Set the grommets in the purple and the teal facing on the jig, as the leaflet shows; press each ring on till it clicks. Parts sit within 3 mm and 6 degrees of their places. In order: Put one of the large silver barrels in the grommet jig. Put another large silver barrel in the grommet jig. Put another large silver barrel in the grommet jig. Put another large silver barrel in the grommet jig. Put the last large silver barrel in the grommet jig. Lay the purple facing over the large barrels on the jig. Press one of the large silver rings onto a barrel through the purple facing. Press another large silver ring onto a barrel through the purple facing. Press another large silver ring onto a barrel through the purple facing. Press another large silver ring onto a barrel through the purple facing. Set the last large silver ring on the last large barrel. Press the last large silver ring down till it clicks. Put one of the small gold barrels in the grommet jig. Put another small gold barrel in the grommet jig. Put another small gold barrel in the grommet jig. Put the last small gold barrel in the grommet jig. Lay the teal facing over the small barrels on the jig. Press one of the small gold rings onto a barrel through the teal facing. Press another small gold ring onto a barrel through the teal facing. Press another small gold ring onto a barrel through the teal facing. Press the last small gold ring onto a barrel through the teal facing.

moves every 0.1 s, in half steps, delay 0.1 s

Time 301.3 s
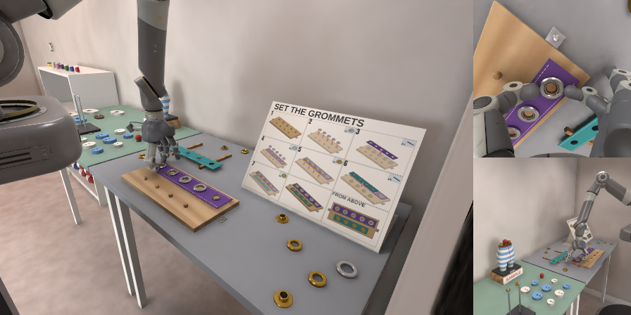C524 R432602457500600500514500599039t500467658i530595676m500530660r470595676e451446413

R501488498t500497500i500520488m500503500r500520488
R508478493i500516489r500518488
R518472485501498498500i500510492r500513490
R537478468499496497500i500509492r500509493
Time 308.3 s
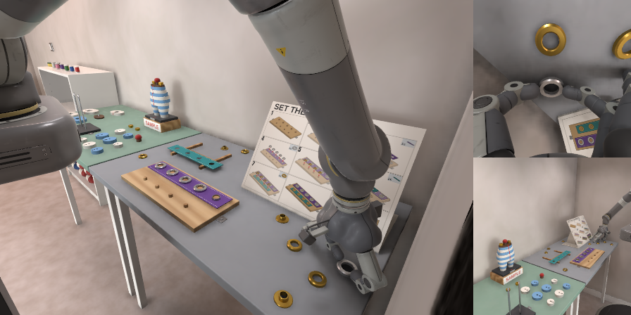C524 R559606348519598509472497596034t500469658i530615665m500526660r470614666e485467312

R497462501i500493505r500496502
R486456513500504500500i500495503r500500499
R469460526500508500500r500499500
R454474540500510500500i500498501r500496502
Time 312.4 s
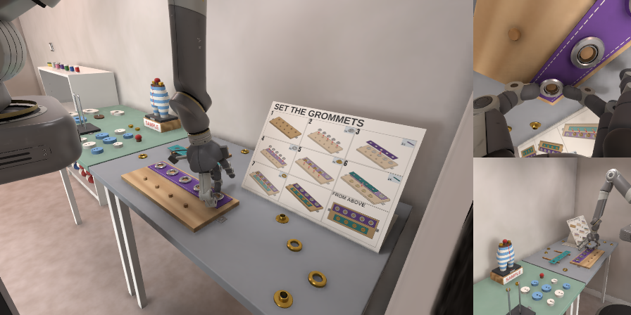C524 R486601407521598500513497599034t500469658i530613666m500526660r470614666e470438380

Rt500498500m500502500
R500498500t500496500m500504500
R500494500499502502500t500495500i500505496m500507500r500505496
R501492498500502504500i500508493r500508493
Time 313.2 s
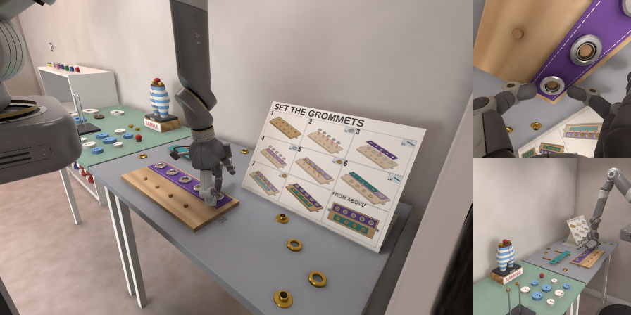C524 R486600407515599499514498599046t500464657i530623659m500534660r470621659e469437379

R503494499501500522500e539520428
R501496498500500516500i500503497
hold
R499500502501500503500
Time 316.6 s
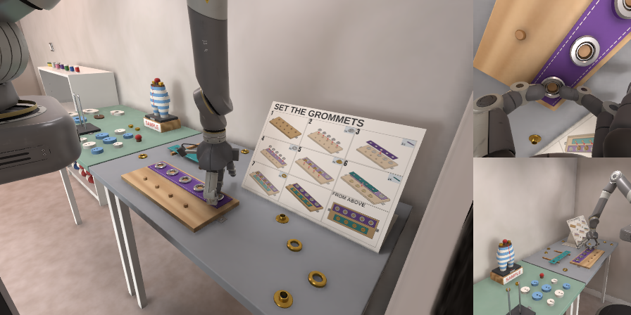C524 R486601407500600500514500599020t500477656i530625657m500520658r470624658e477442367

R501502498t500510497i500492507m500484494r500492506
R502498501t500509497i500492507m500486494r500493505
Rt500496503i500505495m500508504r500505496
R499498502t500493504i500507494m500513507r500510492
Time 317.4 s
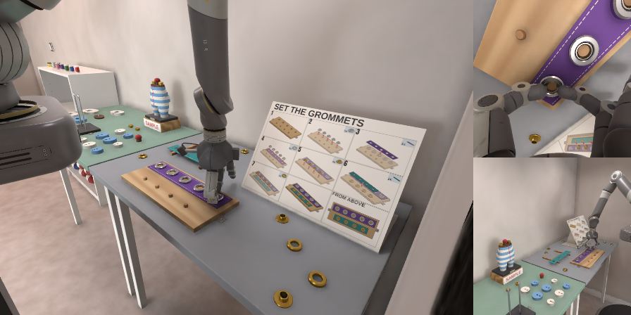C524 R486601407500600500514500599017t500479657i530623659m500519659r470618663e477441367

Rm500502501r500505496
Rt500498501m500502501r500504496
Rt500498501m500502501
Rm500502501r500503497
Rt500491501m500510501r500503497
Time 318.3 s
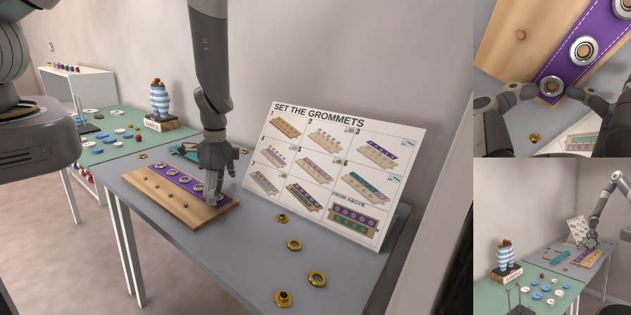C524 R486600407500600500514500599053t500461659i530623659m500537660r470620661e477441367

R500498500t500504499m500496500
R500494500r500503497
R500490500m500497500
R500482500r500503497
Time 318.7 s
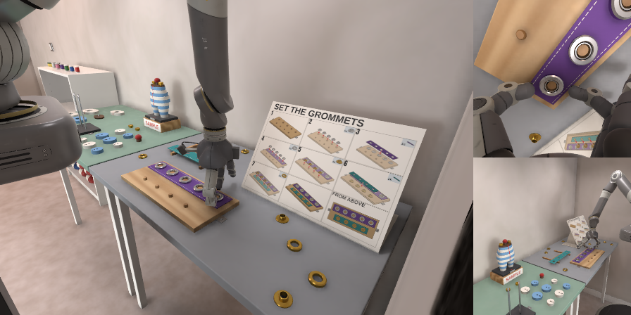C524 R486599407500600500514500599050t500462658i530623659m500535660r470619662e476440366

R500470500r500506494
R500464500
R500472500
R500484500
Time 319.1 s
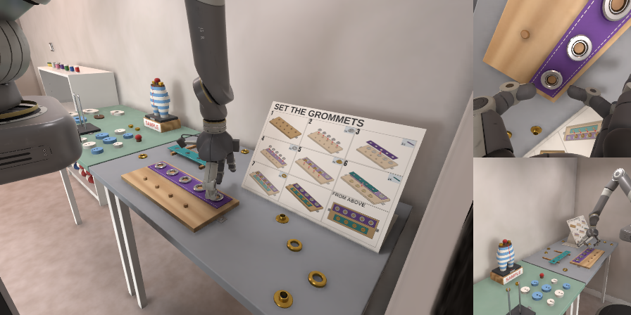C524 R486593407500600500514500599048t500463657i530623659m500534660r470618663e474437363

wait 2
R500500500
hold
Rt500504502i500499501m500499502r500502499
Rt500518510i500485512m500500512r500481513
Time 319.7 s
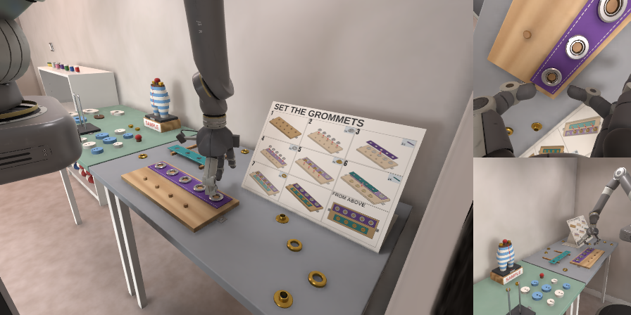C524 R486591407500600500514500599048t500463658i530623659m500534660r470619662e473435362

Rt500542514i500439530m500486523r500438528
Rt500561507i500410530m500479524r500410527
Rt500573488i500414519m500478515r500415515
Ri500444504m500485505r500446502
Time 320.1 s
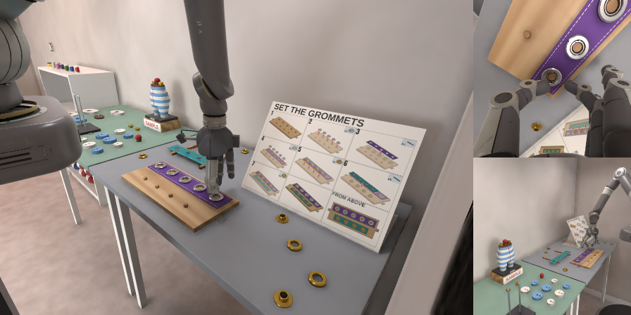C524 R486591407500600500514500599011t500494674i530574686m500528683r470569687e473435362

Rt500534483m500489500
Rt500521485i500481497m500467496r500485497
Rt500512489i500437465m500418463r500438462
Rt500496494i500420392m500399389r500424385
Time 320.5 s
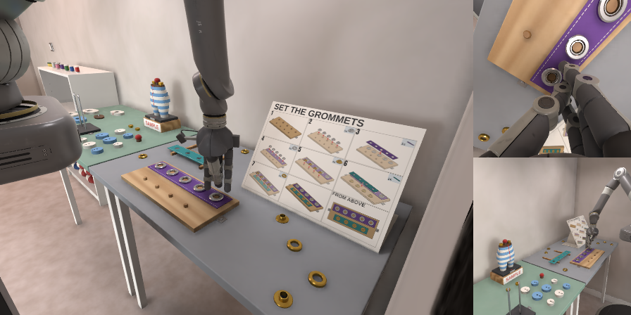C524 R486591407500600500514500599000t500526673i530518690m500540691r470515689e473435362

Rt500487489i500471347m500442340r500479343
Rt500489487i500525370m500463337r500530371
Rt500495490i500546435m500472340
Rt500503492m500483344r500538470
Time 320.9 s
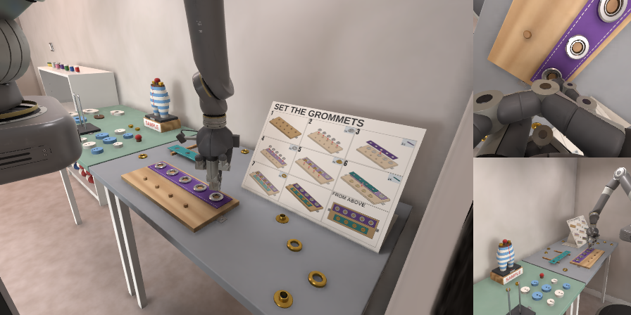C524 R486591407500600500514500599000t500497674i530451556m500509685r470450555e473435362

Rt500507492
Rm500493347
R500500504t500512493
R498500515499500497500t500516492m500499350
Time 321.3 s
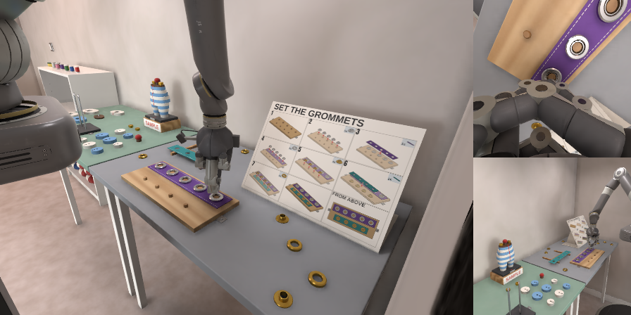C524 R486591407500600500514500599000t500482669i530451556m500495679r470450554e473435362

R498500531498502492500t500512495
R498500555496502486500t500513496
R497500577494504483500m500502351e480504583
R495500592491506479500e475512594
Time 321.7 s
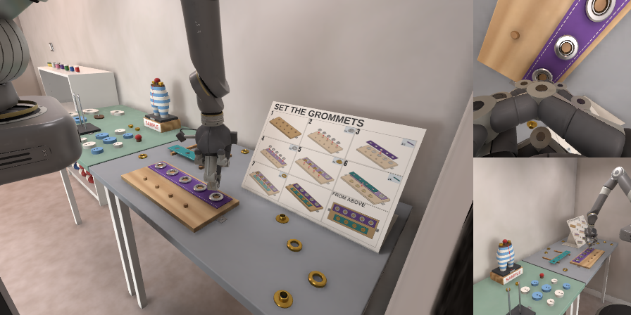C524 R486592414505600499515500599000t500479668i530451556m500492677r470450554e470435371

R497502600490506478500e468518604
R502502605491504476500
R512502604491506476500
R524502599491506476500
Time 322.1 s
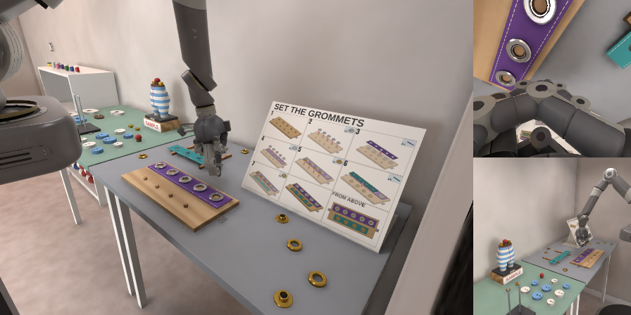C524 R486592435521597492519504598000t500479667i530451556m500492677r470450554e464439392

R535504594491506476500
R546504589492506474500
R554506587492506474500
R561506582491506476500e482570568
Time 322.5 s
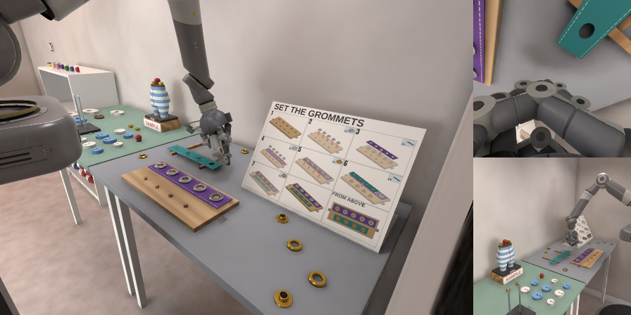C524 R494593456537592483526507596000t500479667i530451556m500492677r470450554e458449410

R567506576491506476500e483576562
R568508570491506476500e480582558
R572508560491506476500
R576508544491506479500
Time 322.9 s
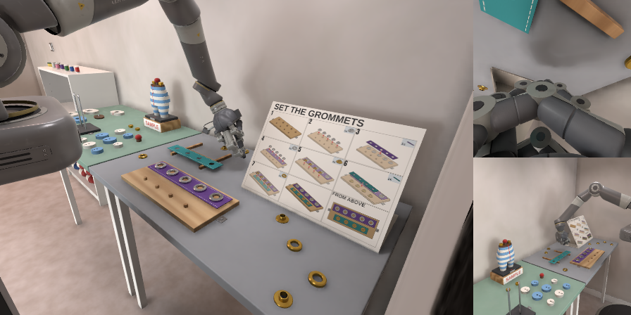C524 R510594475552581473533510594000t500479667i530451556m500492677r470450554e453471427

R579510527493504480500
R577512510494504483500t500515498
R574512499495502488500t500515497
R572510491t500515498
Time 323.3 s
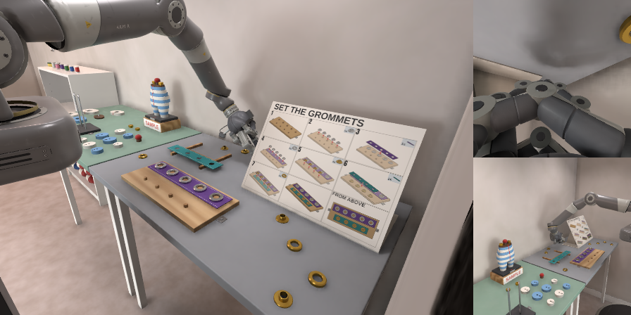C524 R525596480559573467538511592000t500479667i530451556m500492677r470450554e452484431

R568508482t500515497
R560506477501500498500t500515498m500504351
R552504474t500515497
R547502471t500515498
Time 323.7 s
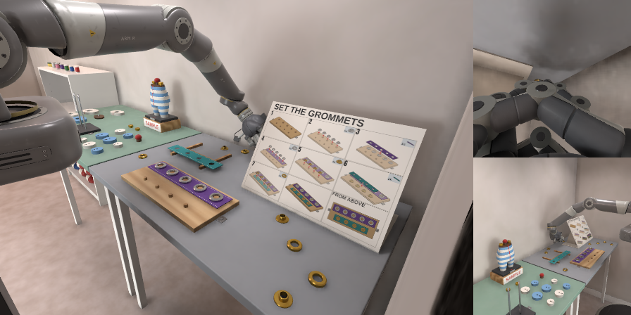C524 R539598477561572466539511592000t500479667i530451556m500491677r470450554e457492430

R543500469t500515497
R537500468t500515498
R534500469t500515497e523492481
R534500469e524496482
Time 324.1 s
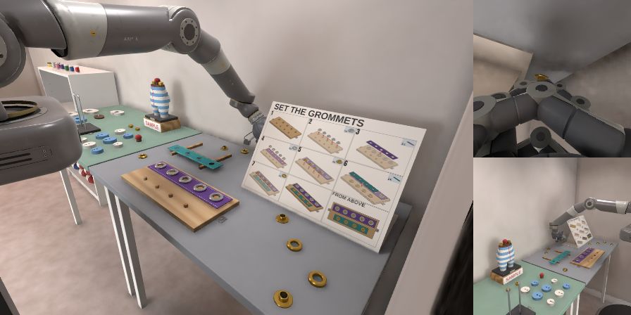C524 R549598470561571466539511592000t500479667i530451556m500491677r470450554e462492426

R535502467t500515498e524496479
R535502467e521496480
R532500472
R524500479
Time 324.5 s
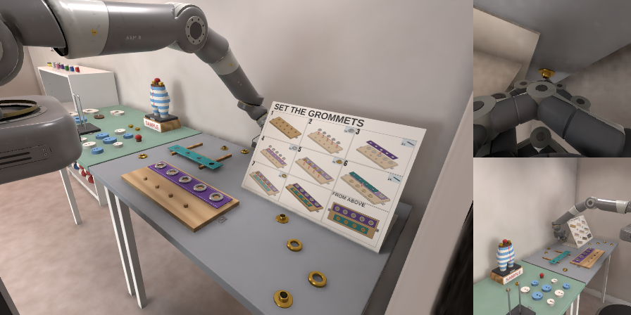C524 R557598463561571466539510592000t500479668i530451556m500491677r470450554e467491422

R515500486
Rm500504351
hold
Rt500518497
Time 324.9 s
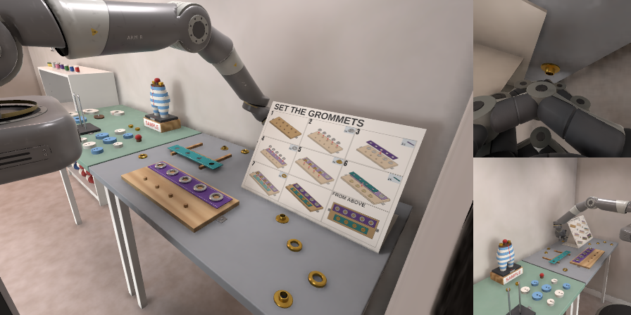C524 R560598460561571466539510592000t500478668i530451556m500491677r470450554e469491420

Rt500517497
R500504500t500515498
R500512500
R500518500t500516497
R501516498t500519497
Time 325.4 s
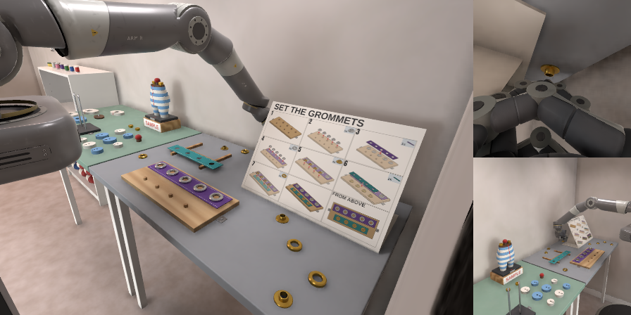C524 R560599460561571466539510592000t500479668i530451556m500491677r470450554e469492420

R501512498t500522496
R499506502t500525495
R492502507t500527494
R480504518t500519496
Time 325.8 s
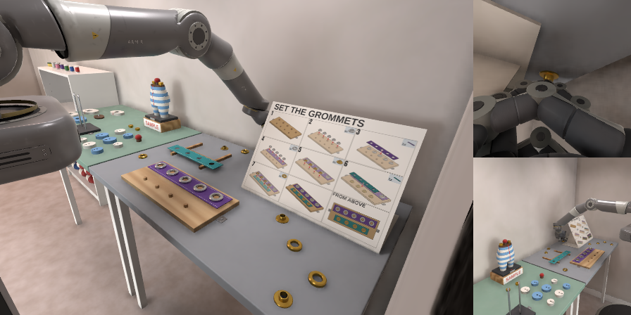C524 R560602460561571466539510592000t500480668i530451556m500492677r470450554e468495421

R469504526t500515497
R463504532t500513497
R460504533
R460504533
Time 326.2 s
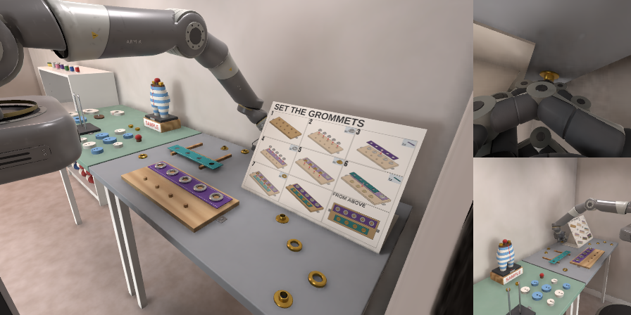C524 R555602465562571466539510592000t500480668i530451556m500492677r470450554e465495423

R460504533
R460504530
R458502529
R454502527
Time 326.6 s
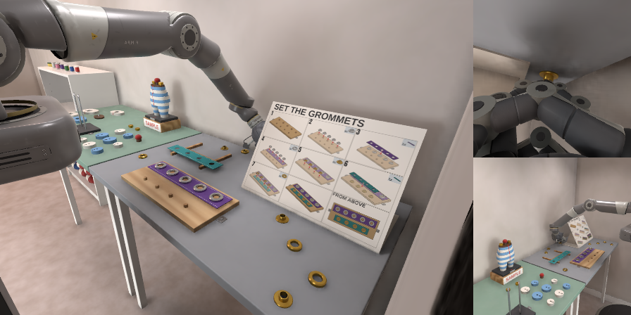C524 R545602473562571466539510592000t500479668i530451556m500492677r470450554e460495428

R450502522
R446502517
R445504512e483482509
R443502506
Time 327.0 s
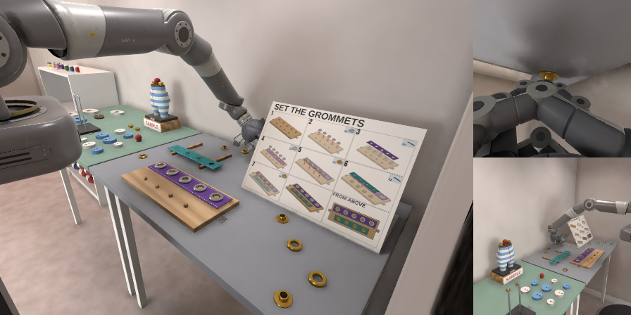C524 R536602477562571466538510592000t500479668i530451556m500492677r470450554e456493431

R442502501
R440504500
R439502497
R439502497
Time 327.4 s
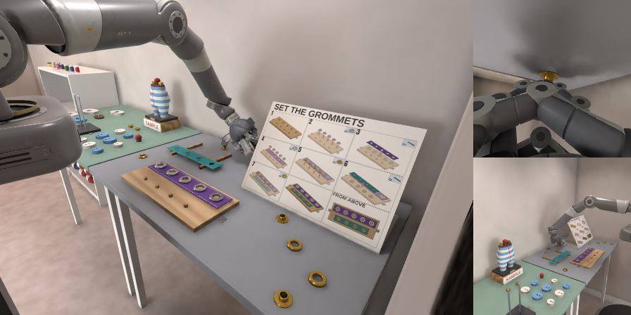C524 R524602477562571467538510592000t500479668i530451556m500492677r470450554e452487432

R444504497
R446504497
R457502498
R475502499
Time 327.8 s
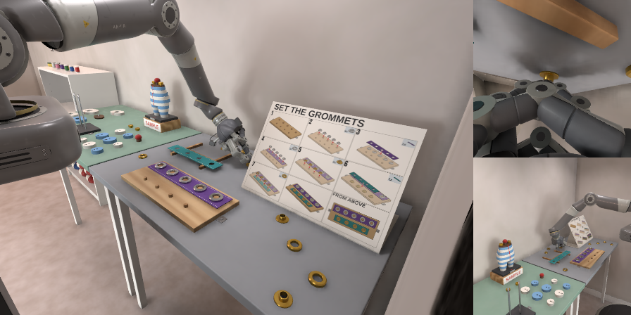C524 R512602477562571467538510592000t500479668i530451556m500492677r470450554e447482434

R489500498
R496494500
R498488499503500506500
R501480498509502517500
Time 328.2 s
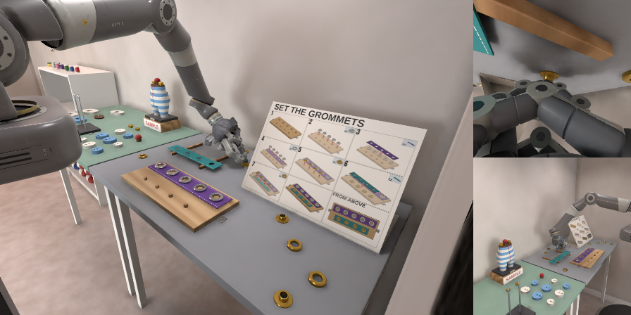C524 R509601477562571466538510592000t500479668i530451556m500492677r470450554e445481435

R503476495513502526500
R500476493514504531500e559454446
R496478491516504532500
R494482490519504532500
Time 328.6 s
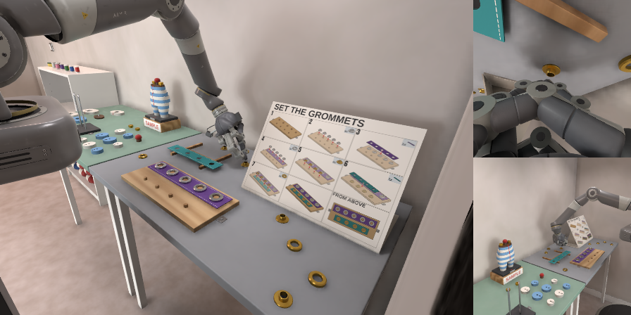C524 R508597476548583472538509592000t500479668i530451556m500492677r470450554e454472427

R493484489519504532500
R491484488520504533500
R492484486520506533500
R493484484520506533500
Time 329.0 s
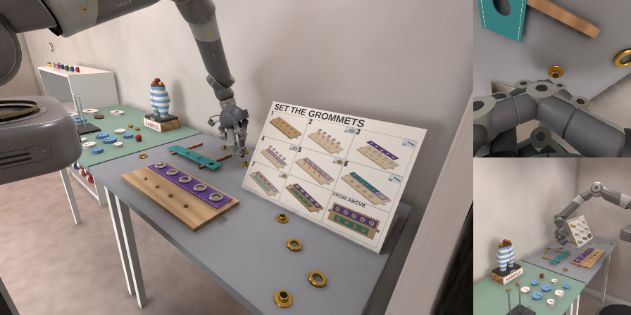C524 R505593473524596485540505592000t500479668i530451556m500492677r470450554e468463410

R494486487520506533500
R493488489518506529500
R495492493516504521500
R498496496
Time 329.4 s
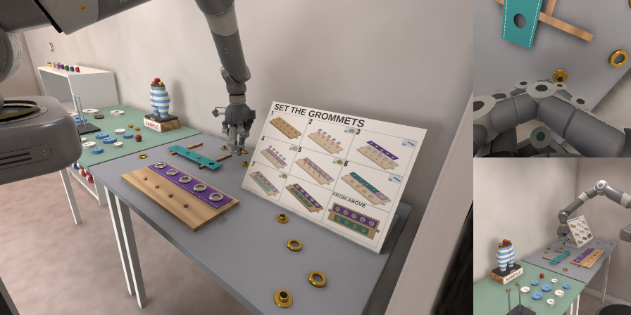C524 R504591471505600496543501590000t500479668i530451556m500492677r470450554e476461399

hold
hold
hold
Rt500514498i500531474m500498355r500535472
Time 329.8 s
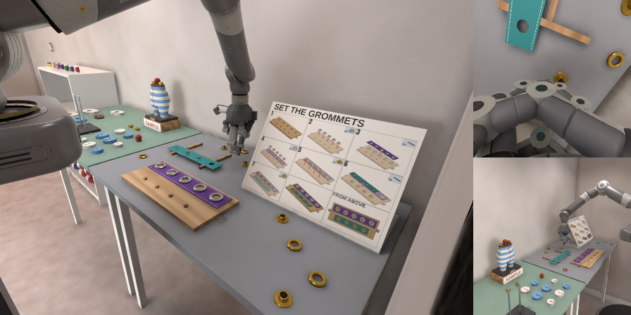C524 R503590471500600500544500590000t500479668i530451556m500492677r470450554e478461396

Rt500496509i500501504m500471383r500501502
Rt500465515i500499560m500466439r500497557
Rt500431509i500540613m500507493r500536611
Rt500431504i500617619m500581511r500610622
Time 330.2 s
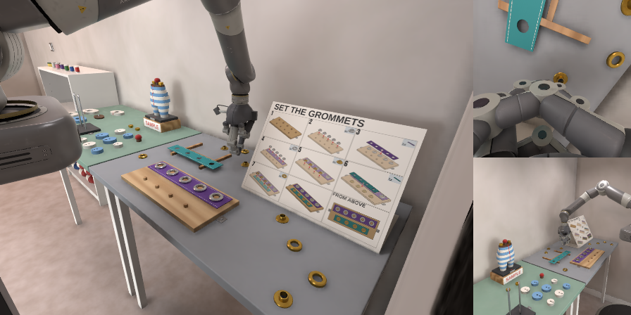C524 R503590471500600500544500590000t500474671i530447567m500489676r470447564e478462396

Ri500677550m500624534r500672560
Rt500479492
Rt500492496m500548489
Rt500497499m500517494r500526484
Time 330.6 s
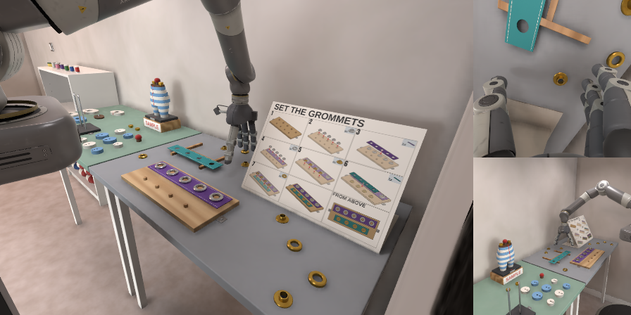C524 R503590471500600500544500590147t500407676i530598675m500577684r470591679e478462396

Rt500508501i500509493m500498498r500515488
R500500500499496502500t500514501m500488500r500511491
R502500501499494502500
R503502502500492500500t500509499m500493499
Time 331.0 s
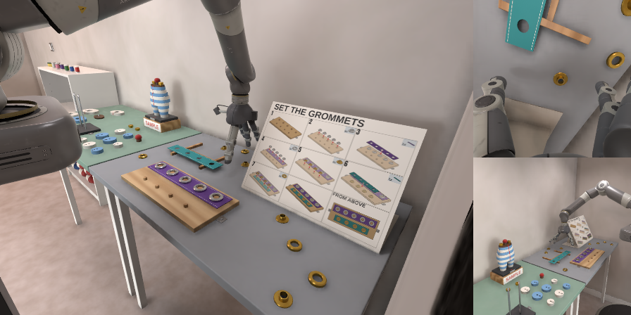C524 R503590471500600500542500591150t500412677i530625657m500585680r470622659e478462396

R503502502500488500500t500508499m500492499
R505500503500488500500t500508500m500491499
R506500501500488500500t500507500m500491499
R504502500500488500500t500506500m500490500
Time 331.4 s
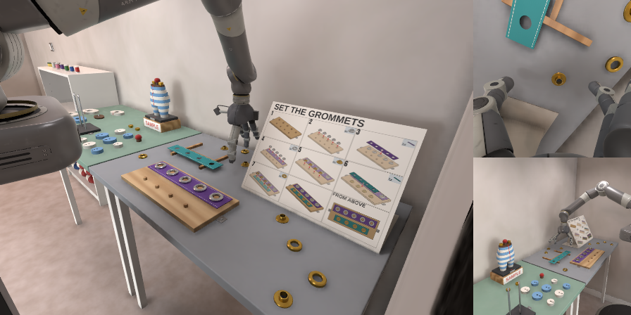C524 R504590471500600500535500594128t500423676i530625657m500574679r470625657e479463396

R503502502500488500500t500507500m500489500
R503502502500490500500t500507500m500488500
R503502502500490500500t500508500m500489500
R506502501500488500500t500508500m500488500e507510495
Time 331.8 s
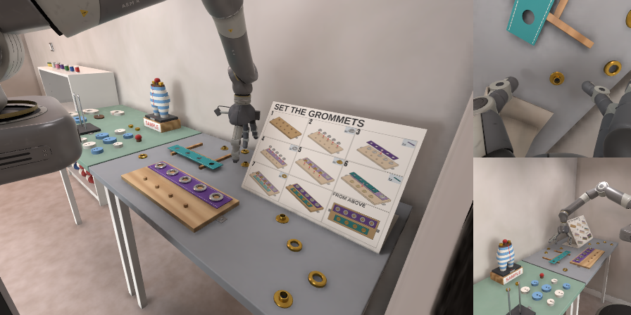C524 R505591472500600500527500596108t500430676i530625657m500561678r470625657e479464396

R506502501500488500500t500508500m500488499
R503502502500488500500t500509500m500488495
R503504502501488498500t500509500m500488488
R503504502501488498500t500509500m500487484
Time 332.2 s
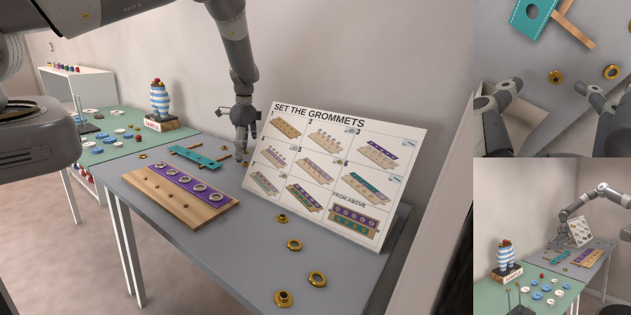C524 R506591472500600500516500599081t500440676i530625657m500544675r470625657e480466395

R504504500500490500500t500509500m500489487
R503502502500490500500t500509498m500491493
R503502502500488500500t500511491m500497498
R503502502500488500500t500512486m500497499
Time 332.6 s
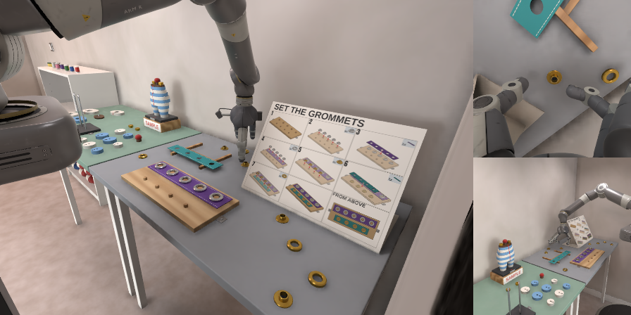C524 R507592473500600500509500600060t500449676i530625657m500532661r470625657e481467396

R503504502500488500500t500512484
R502504501500488500500t500511489
R502504501500488500500t500507496
R503504499500490500500t500499505i500498501m500493498r500498502
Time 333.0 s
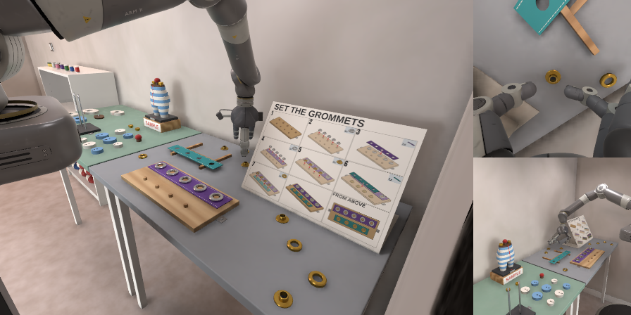C524 R508593473500600500498500600040t500466658i530625657m500529660r470625657e481468396

R503506499500490500500t500494505i500499500m500499500r500499500
R502506501500488500500t500500499i500501499m500501501
R501504503500488500500m500503501r500501499
R502504501500488500500t500504496
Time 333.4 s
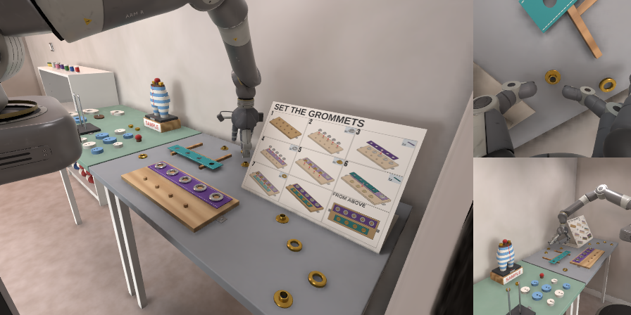C524 R508594473500600500490500600040t500463662i530624658m500527659r470621660e482469396

R502504501500488500500
R502504501500488500500t500503499r500504496
R502504501500490500500
R502504501500490500500
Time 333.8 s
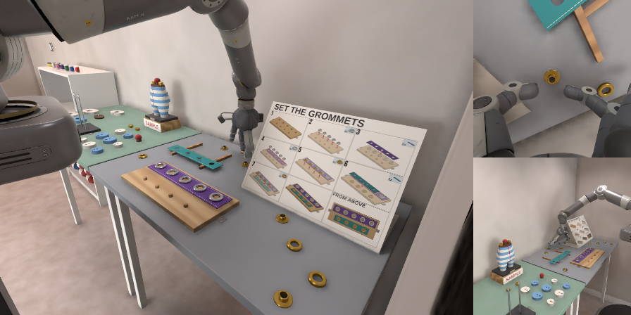C524 R508595474500600500480500598037t500468658i530625656m500528660r470622659e482471396

R502504501500488500500r500504496
R502506501500488500500
R500506500500488500500
R500504500500488500500
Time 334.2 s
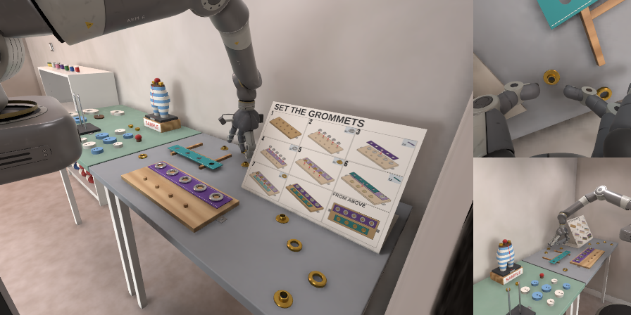C524 R509596474500600500472500596036t500469658i530625657m500528660r470621660e482472396

R501504498500488500500
R503506499500488500500
R502506501500490500500
R500504500500490500500
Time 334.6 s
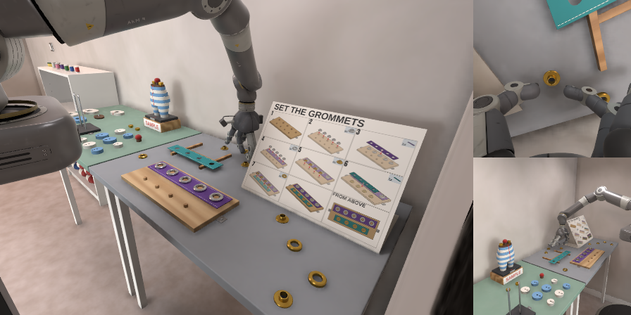C524 R509597474500600500464500593036t500469658i530625657m500528660r470621660e483473396

R500504500501488498500
R500506500501488498500
R500506500500488500500
R500504500500488500500
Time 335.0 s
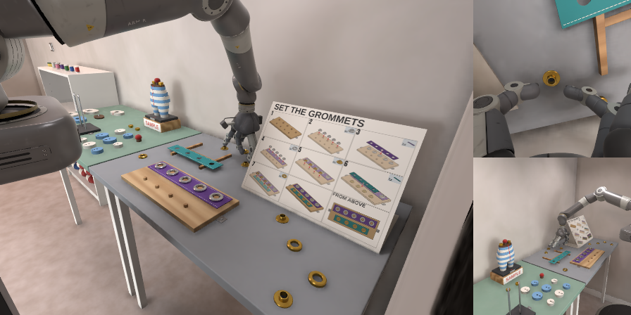C524 R509599474500600500455500589036t500469658i530625657m500528660r470621660e483474396

R500504500500488500500
R500506500500490500500e505510496
R500506500500490500500
R501502498500492500500
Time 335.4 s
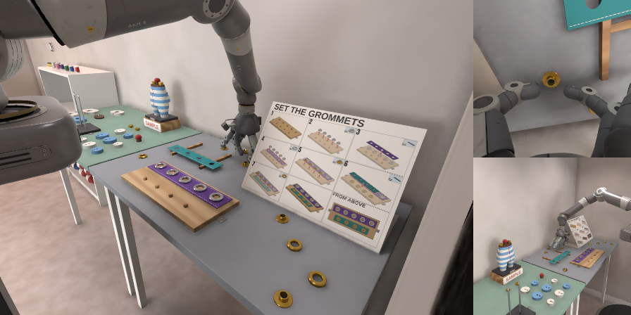C524 R509600474500600500447500585036t500469658i530625657m500528660r470621660e484476396

R500500500500494500500
hold
hold
hold
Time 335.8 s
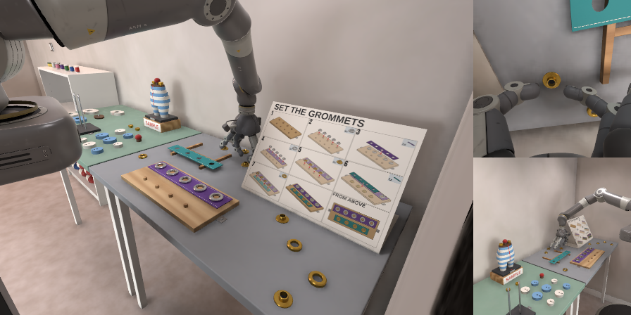C524 R509600474500600500444500583036t500469658i530625657m500528660r470621660e484476396

R500508500
R502518501
R502526501
R500530500
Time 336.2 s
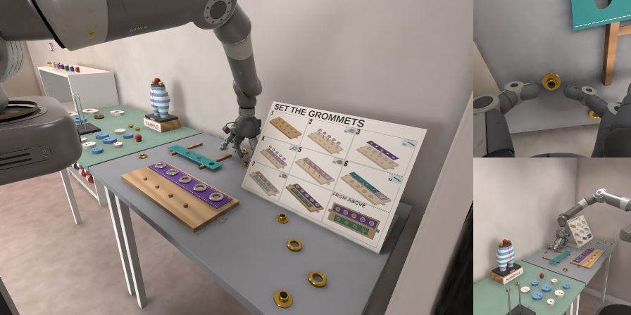C524 R509604474500600500444500583036t500469658i530625657m500528660r470621660e484478397

R498524499
R500516500
hold
hold
